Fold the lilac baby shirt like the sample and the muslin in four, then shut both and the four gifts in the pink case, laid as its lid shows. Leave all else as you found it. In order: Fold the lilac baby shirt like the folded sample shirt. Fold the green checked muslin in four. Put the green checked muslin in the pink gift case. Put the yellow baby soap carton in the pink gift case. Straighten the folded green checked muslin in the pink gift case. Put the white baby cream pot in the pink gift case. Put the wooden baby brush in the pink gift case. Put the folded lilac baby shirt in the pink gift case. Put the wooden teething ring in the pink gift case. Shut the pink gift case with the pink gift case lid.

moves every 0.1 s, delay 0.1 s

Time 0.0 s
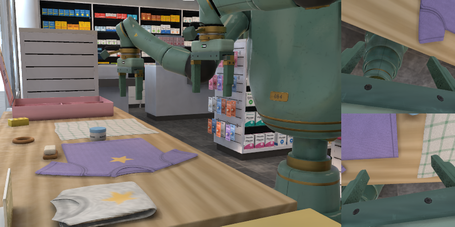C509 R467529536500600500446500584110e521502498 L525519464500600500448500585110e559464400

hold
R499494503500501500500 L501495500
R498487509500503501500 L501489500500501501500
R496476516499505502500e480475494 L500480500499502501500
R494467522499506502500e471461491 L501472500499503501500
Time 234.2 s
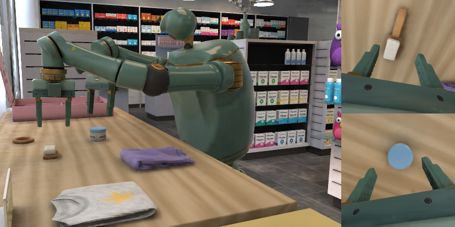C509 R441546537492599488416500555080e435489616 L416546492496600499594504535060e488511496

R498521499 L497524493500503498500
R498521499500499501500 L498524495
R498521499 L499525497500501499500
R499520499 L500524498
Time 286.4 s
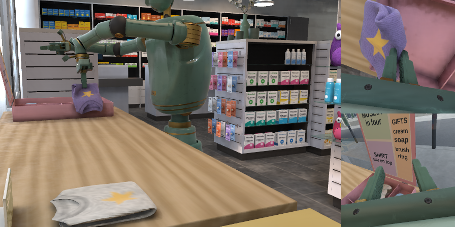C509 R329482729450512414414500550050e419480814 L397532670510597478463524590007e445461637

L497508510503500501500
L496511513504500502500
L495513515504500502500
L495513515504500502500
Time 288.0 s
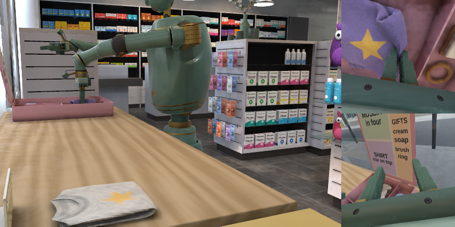C509 R329482729450512414414500550050e419480814 L388553692501600499462501592007e445481653

L498505505502500501500
L499503503501500501500
hold
hold
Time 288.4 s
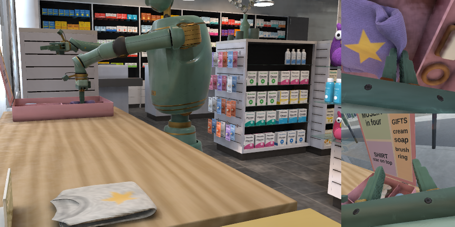C509 R329482730450512414414500550050e419480814 L387556694500600501462499592007e446482654

hold
L500502499
L501505499
L501507500501500500500
L500506500501500501507
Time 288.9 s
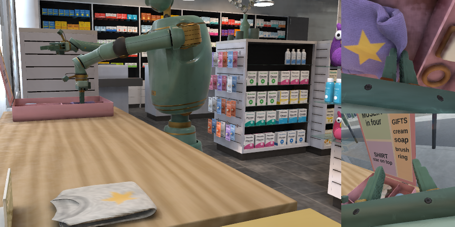C509 R329482729450512414414500550050e419480814 L387557694500600501462499592007e446483655

L500504500501500501500
L500501501501500501506
L500500502
L499498502501500500500
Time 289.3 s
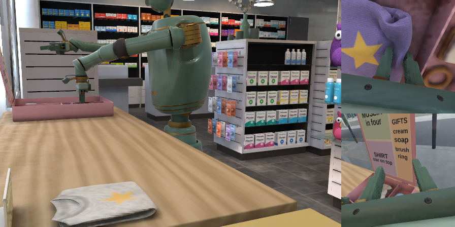C509 R329482729450512414414500550050e419480814 L387559694498600503462497592020e446484654

L500492502501500500500
L500484501
L500474500
L501468499500500500510
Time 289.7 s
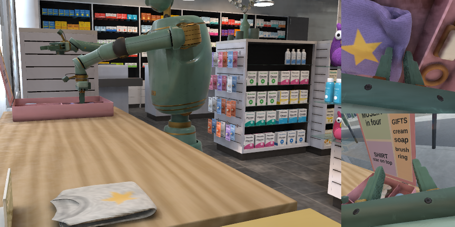C509 R329482729450512414414500550050e419480814 L387554695498600503462496592020e445480652

L504465496
L508467492500500500517e497473480
L512469488499500499500e500473476
L515471485499500499517
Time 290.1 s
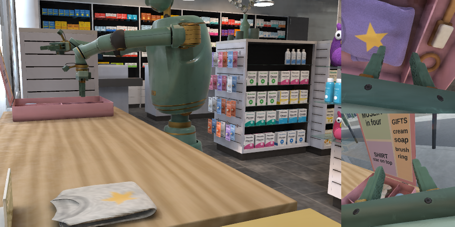C509 R329482730450512414414500550050e419480814 L388542693498600503462496592047e444473646

L516472484499500499500
L516472483498500498515
L516472483
L516472483499500499514
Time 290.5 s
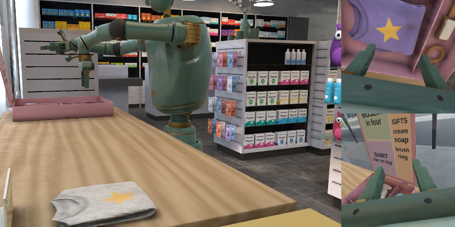C509 R329482729450512414414500550050e419480814 L395529686499600501462499592079e446460633

L516473482
L516474482499500499507
L514479485
L510485490500500499500
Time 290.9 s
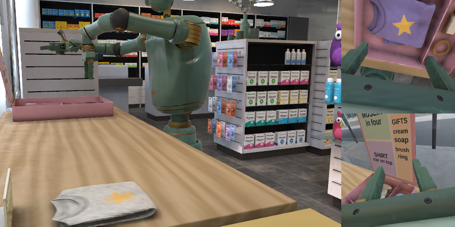C509 R329482729450512414414500550050e419480814 L401518679499600500462500592100e450452624

L505492495
hold
hold
hold
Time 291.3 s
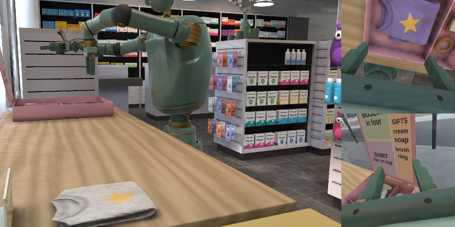C509 R329482729450512414414500550050e419480814 L403515677500600500462500592100e451451622

L502500498500504500500
L502500496500508500500
L503499494500513500500
L504499493500517500500
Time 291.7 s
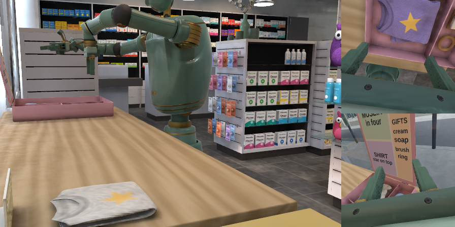C509 R329482729450512414414500550050e419480814 L404515676500600500469500595100e451452621

L504500492500519500500
L504500492500519500500
L504500491499519500500
L504499492500519500500
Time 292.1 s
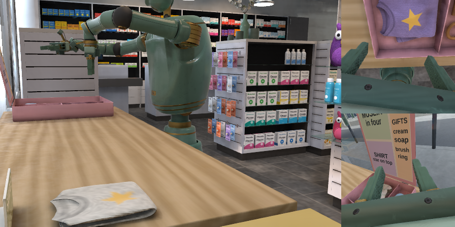C509 R329482729450512414414500550050e419480814 L405515672500600500496500600100e452454617

L504499492500518500500
L505500492500518500500
L505500492499519500500
L504500491499519500500
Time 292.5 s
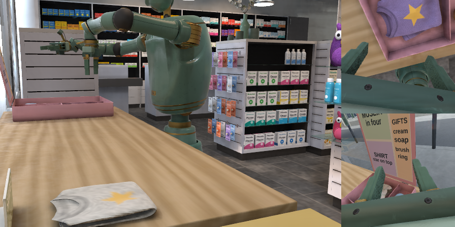C509 R329482729450512414414500550050e419480814 L407515669500600500524500597100e454457613

L504500492500519500500
L504500492500519500500
L504499492500519500500
L504499492500519500500
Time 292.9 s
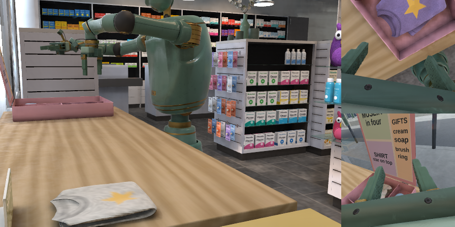C509 R329482729450512414414500550050e419480814 L408515666500600500547500589100e455459610

L504500492500518500500
L504500492499518500500
L505500492499519500500
L505500492500518500500
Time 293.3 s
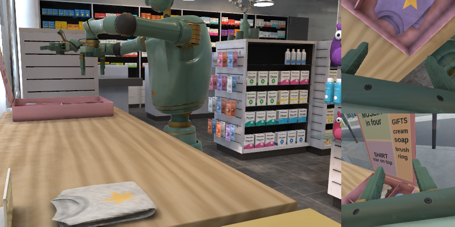C509 R329482729450512414414500550050e419480814 L409515663500600500569500572100e456462607

L504499493500515500500
L502499495500511500500
L501500498
hold
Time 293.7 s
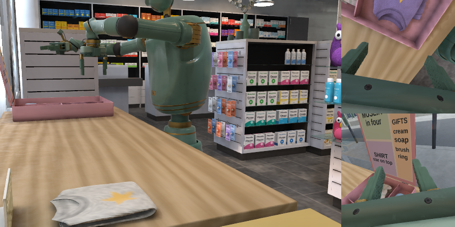C509 R329482729450512414414500550050e419480814 L411515660499600500583500555100e458464604

L501500500500500500500
hold
L501500500500500500497
L501501501500497500497
L501504502499495500500
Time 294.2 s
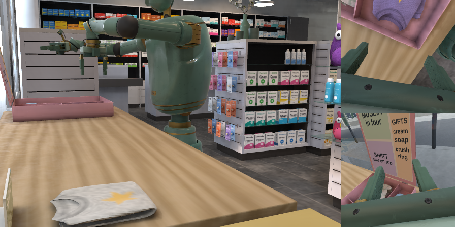C509 R329482729450512414414500550050e419480814 L411515660500600500584500554097e458464604

L501507504499491500500
L501510505500488500492
L501512506500485500500
L502514507499483501495
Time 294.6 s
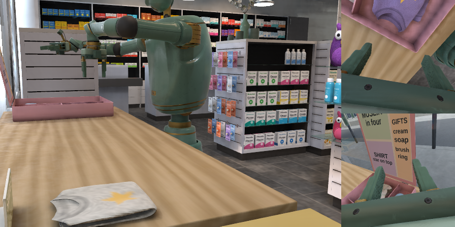C509 R329482730450512414414500550050e419480814 L411519661500600500575501566089e457465606

L502515508499481501500
L502516508499481501494e496507506
L501516508499481500500
L502516508500481500495
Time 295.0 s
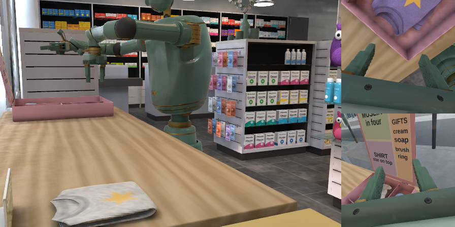C509 R329482730450512414414500550050e419480814 L412526664499600498555502584078e455467608

L502515508500482501500
L502515508499482501494
L502517508499481501500
L502519508500481501496
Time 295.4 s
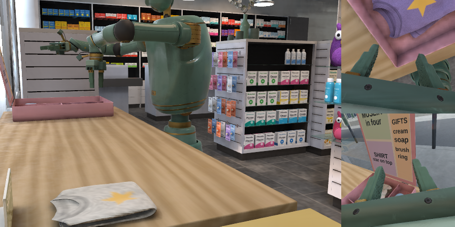C509 R329482729450512414414500550050e419480814 L412532668499600496530504595067e454468611

L502523507500483501500
L502528506499485500500
L501532504499491500500
L500534501500496500500
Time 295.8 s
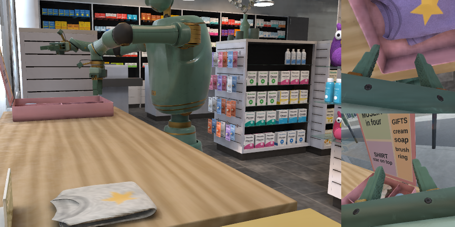C509 R329482729450512414414500550050e419480814 L413541670500600495508505600063e452472614

L501530500
L501524500
L500518500
L500513500
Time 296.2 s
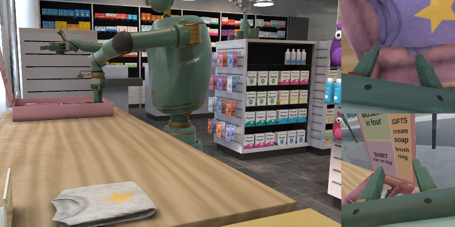C509 R329482729450512414414500550050e419480814 L413555671500600495505505600063e452481616

L501507500
hold
hold
hold
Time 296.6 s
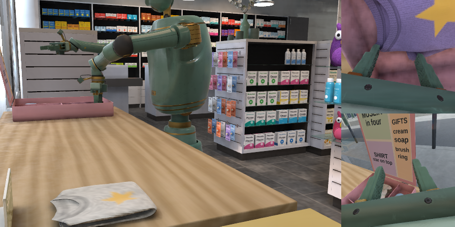C509 R329482730450512414414500550050e419480814 L413558671500600495505505600063e453482616

L500500500
L500504500
L500509500
L501510500
L501508500499499501500
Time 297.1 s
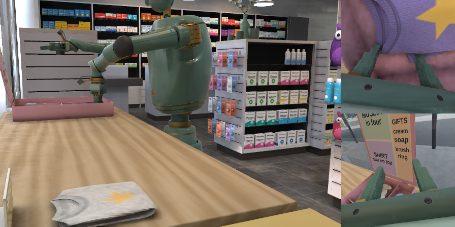C509 R329482729450512414414500550050e419480814 L413560671500600495505505600063e453484617

L500505500
L500504500500500500497
L501502500500501500500
L501501499499501500496
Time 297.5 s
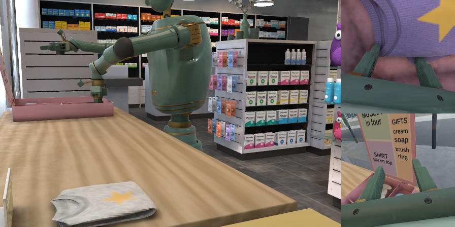C509 R329482730450512414414500550050e419480814 L413562671500600495504505600060e453485617

L501501498498503500500
L501500497498504500494
L502501496499505500500
L502501495499505500495
